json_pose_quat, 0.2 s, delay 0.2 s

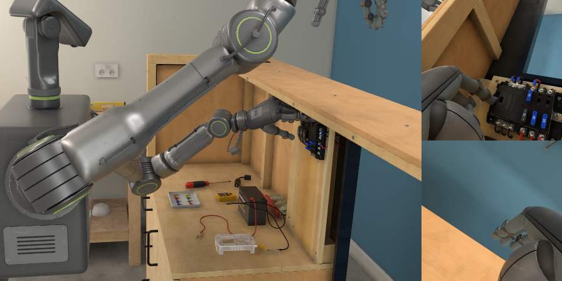R 711 22 728, 0 0 -100, 100 0 0, 114, tips 18 -13 147, 25 124 148, 5 125 149, -15 125 145, -33 123 122. L 755 353 408, 97 2 -25, -19 71 -68, 77, tips 18 13 147, 27 -112 151, 7 -51 88, -11 -48 79, -25 -47 71. Camera 186 -1109 759, 19 95 -25, 98 -19 3
{"right": {"position": [0.711, 0.022, 0.728], "rotation": [0.000, 0.707, 0.707, -0.002], "gripper": 0.114, "thumb": [0.018, -0.013, 0.147], "index": [0.025, 0.124, 0.148], "middle": [0.005, 0.125, 0.149], "ring": [-0.015, 0.125, 0.145], "little": [-0.033, 0.123, 0.122]}, "left": {"position": [0.755, 0.353, 0.408], "rotation": [0.570, -0.309, 0.727, -0.227], "gripper": 0.077, "thumb": [0.018, 0.013, 0.147], "index": [0.027, -0.112, 0.151], "middle": [0.007, -0.051, 0.088], "ring": [-0.011, -0.048, 0.079], "little": [-0.025, -0.047, 0.071]}}

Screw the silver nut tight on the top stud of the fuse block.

{"right": {"position": [0.709, 0.022, 0.729], "rotation": [0.000, 0.707, 0.708, -0.002]}, "left": {"position": [0.746, 0.357, 0.404], "rotation": [0.569, -0.301, 0.735, -0.214], "gripper": 0.079, "thumb": [0.019, 0.012, 0.147], "index": [0.033, -0.117, 0.150], "ring": [-0.012, -0.048, 0.079], "little": [-0.025, -0.047, 0.070]}}
